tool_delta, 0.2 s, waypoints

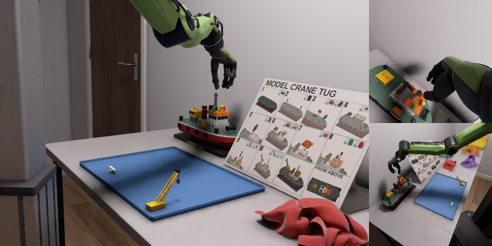R 132 173 1399, 0 100 -1, 74 1 67, 28, tips 15 26 125, 23 68 125, 6 68 125, -10 40 66. Base. Camera 397, 1 22 98, 100 -2 0

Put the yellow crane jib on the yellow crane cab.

R474486489501501514505t500497500i500502500m500502500r500500500 B500500500
